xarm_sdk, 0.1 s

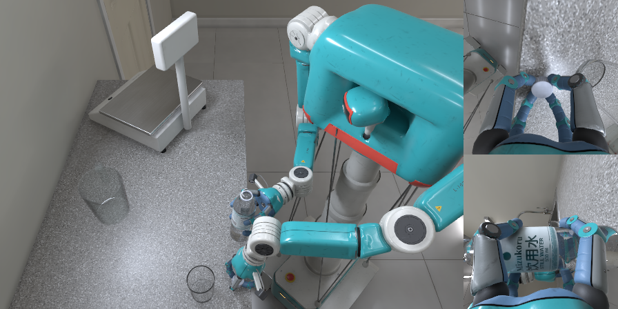R 458 -115 1029, 99 -17 0, 12 67 -73, 70, tips 0 -44 122, 44 0 122, 0 40 123, -39 0 123. L 548 -34 925, 25 -14 -96, 95 24 21, 23, tips 0 22 122, 19 0 122, 0 -14 122, -17 0 122. Camera 820 213 1861, -46 -46 -76, -71 71 0
right.set_servo_cartesian([458.4, -114.6, 1029.2, -89.6, 42.8, -99.7])
right.set_gripper_position(471)
right.move_thumb(0.0, -43.7, 122.4)
right.move_index(44.4, 0.0, 122.5)
right.move_middle(0.0, 39.6, 122.6)
right.move_ring(-38.8, 0.0, 122.8)
left.set_servo_cartesian([547.6, -33.6, 925.5, 167.6, 11.2, 102.0])
left.set_gripper_position(157)
left.move_thumb(0.0, 22.4, 122.2)
left.move_index(19.2, 0.0, 122.5)
left.move_middle(0.0, -14.4, 121.8)
left.move_ring(-16.5, 0.0, 122.5)

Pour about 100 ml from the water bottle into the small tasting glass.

right.set_servo_cartesian([469.0, -120.1, 1033.8, -90.1, 40.6, -99.5])
right.set_gripper_position(373)
right.move_thumb(0.0, -23.1, 118.1)
right.move_index(14.4, -11.0, 114.5)
right.move_middle(-1.0, 18.6, 116.8)
right.move_ring(-9.9, -10.0, 112.8)
left.set_servo_cartesian([548.4, -33.6, 925.0, 167.6, 11.3, 102.0])
left.set_gripper_position(156)
left.move_thumb(0.0, 23.4, 122.2)
left.move_index(20.2, 0.0, 122.5)
left.move_middle(0.0, -15.4, 121.8)
left.move_ring(-17.5, 0.0, 122.5)
